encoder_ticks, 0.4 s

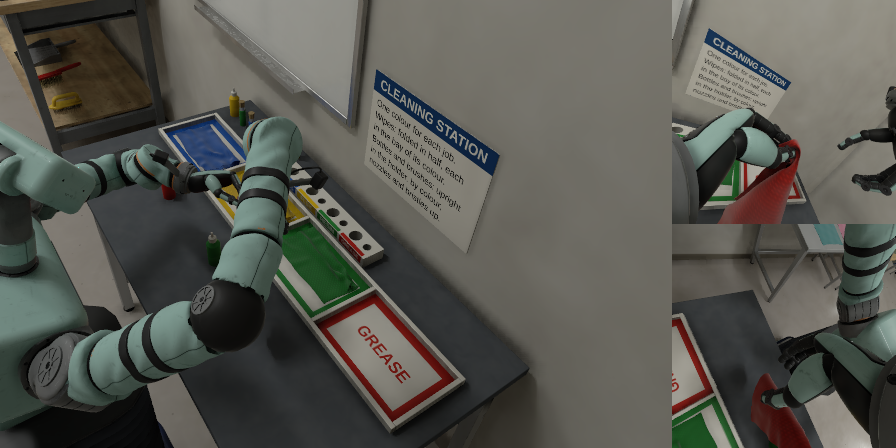R joints 143 69 -98 92 -99 141 -21, 454 -200 381, 40 15 -90, -85 -30 -43, 43, tips 12 11 105, 18 68 106, 4 67 106. L joints 74 41 -33 131 57 -73 149, 461 -59 365, 4 -98 -17, -100 -4 -1, 0, tips 13 -39 103, 18 -45 106, 3 -38 103. Torso joints 173. Base. Camera 104 -780 1066, 47 56 -68, 80 -59 7
3681,2829,930,3099,920,3654,1810,43,12,11,105,18,68,106,4,67,106,2894,2509,1673,3539,2698,1216,3748,0,13,-39,103,18,-45,106,3,-38,103,173,0,0,2048

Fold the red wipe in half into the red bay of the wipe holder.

3681,2828,930,3099,920,3654,1810,43,13,12,105,18,68,106,4,68,106,2894,2509,1673,3539,2698,1215,3749,0,18,-71,82,15,-18,91,5,-31,98,173,0,0,2048
